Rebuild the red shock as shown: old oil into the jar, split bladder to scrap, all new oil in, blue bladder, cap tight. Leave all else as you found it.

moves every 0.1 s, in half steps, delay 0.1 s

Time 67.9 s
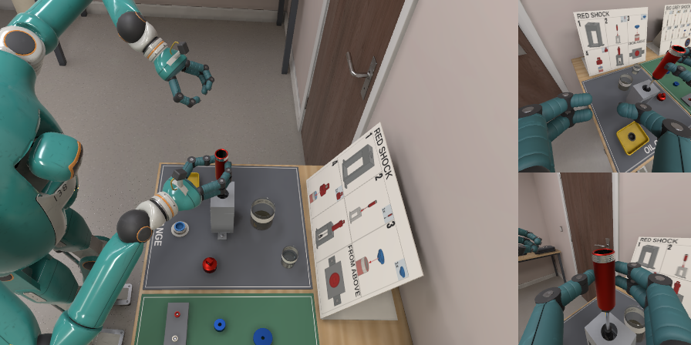C551 R488679397567500575575500433023t500480645i512520646m488520646e411712299 L475673448575557466459500409030t500524629i512477630m488477631e391641531

R500512500
R500512500
R500510500e492512506
R500510500e492512508
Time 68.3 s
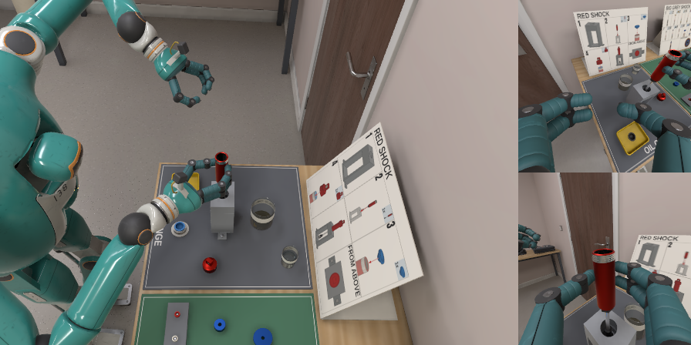C551 R488681397567500575575500433023t500480645i512520646m488520646e409714299 L475673448575557466459500409030t500524629i512477630m488477631e391641531

R500510500e492510506
R500510500e492508504
R500512500e492508504
R500512500e492506502
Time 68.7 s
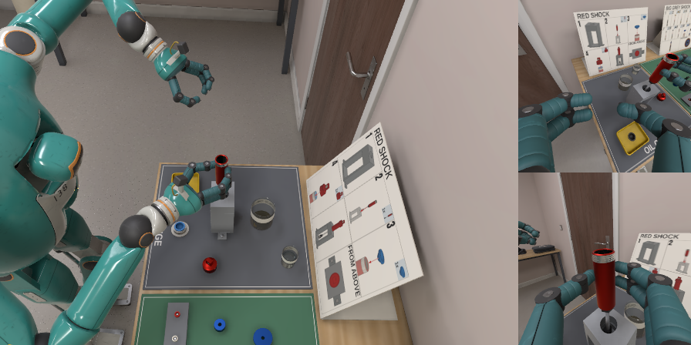C551 R488684397567500575575500433023t500480645i512520646m488520646e408715300 L475672448575557466459500409030t500524629i512477630m488477631e391641531

R500510500e494504502
R498512500
R498512500
R500510500
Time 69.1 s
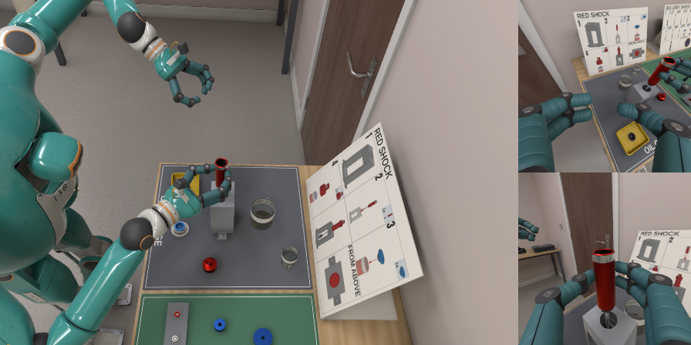C551 R488686397567500575575500433023t500480645i512520646m488520646e406717300 L475673448575557466459500409030t500524629i512477630m488477631e391641531

R502510500498500502500
R502510502496500504500
R502510502496500504500
R502510500494500506500
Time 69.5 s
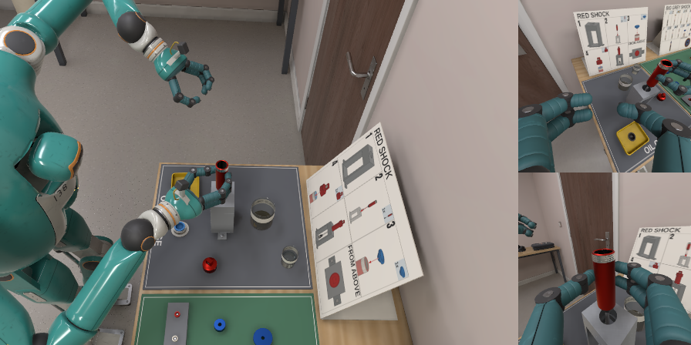C551 R488688398567502575575500433023t500480645i512520646m488520646e406717300 L475673448575557466459500409030t500524629i512477630m488477631e391641531

R502510500494500506500
R502510502494500504500
R502510502496500504500
R502510500496500504500
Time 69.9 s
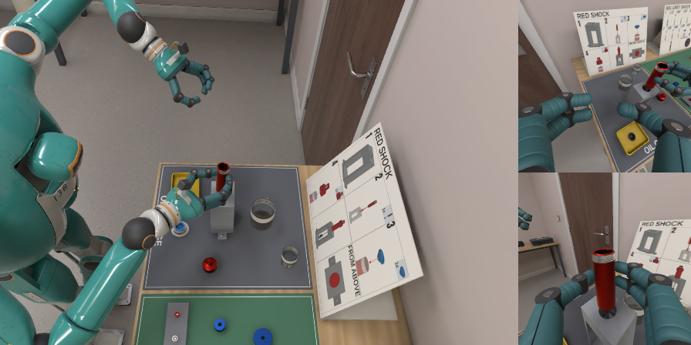C551 R489691398566508574575500433023t500480645i512520646m488520646e408715300 L475673448575557466459500409030t500524629i512477630m488477631e391641531

R502510500494500504500t500523490m500478491
R502510500494500506500
R502508502496500506500
hold
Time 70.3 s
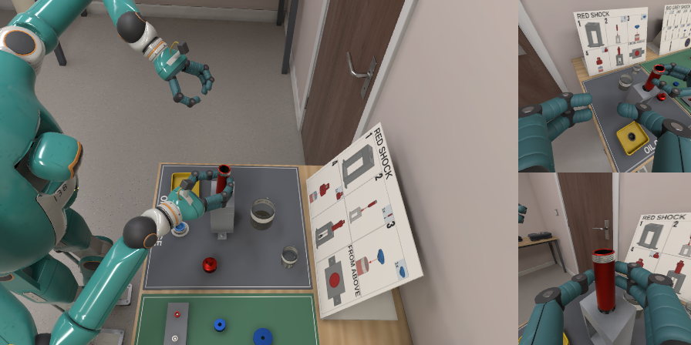C551 R489694398566514574575500433023t500480645i512520646m488520646e409714300 L475673448575557466459500409030t500524629i512477630m488477631e391641531

R500502500
hold
R500500500
hold
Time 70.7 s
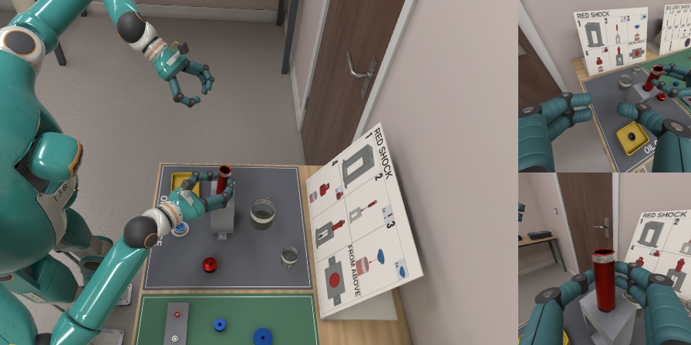C551 R489694398566514574575500433023t500480645i512520646m488520646e409714300 L475673448575557466459500409030t500524629i512477630m488477631e391641531

hold
hold
hold
hold
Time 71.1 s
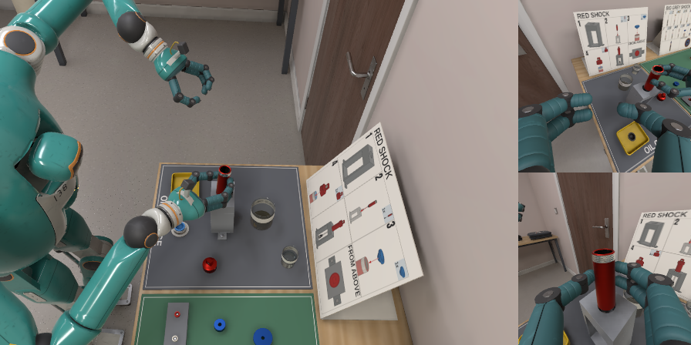C551 R489694398566514574575500433023t500480645i512520646m488520646e409714300 L475673448575557466459500409030t500524629i512477630m488477631e391641531

R500502502
R502506504
R502510504
R500508502
